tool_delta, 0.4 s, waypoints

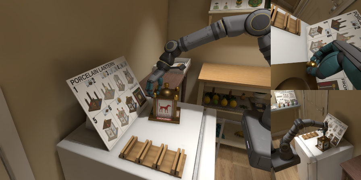R 79 325 700, 0 100 0, -87 0 -49, 14, tips 13 25 104, 18 52 105, 4 51 105. Base. Camera 459, -1 40 92, 100 3 0

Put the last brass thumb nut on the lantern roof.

R500500499500500601486t501510497i499493498m500496498 B500500500
